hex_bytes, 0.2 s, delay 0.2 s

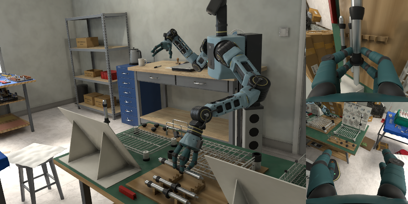R 46 208 2025, -39 55 -74, -91 -11 39, 112, tips 19 -66 131, 19 66 131, -19 66 131, -19 -66 131. L 72 540 996, -42 84 -35, 59 54 60, 13, tips 19 14 130, 19 -16 130, -19 -15 131, -19 14 130. Base. Camera 627, -2 26 96, 100 7 0

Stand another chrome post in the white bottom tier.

7FF804802800800800000800800800800800800800800800800800800AF18627A6737A34775FFF800800800800800800800800800800800800800800800
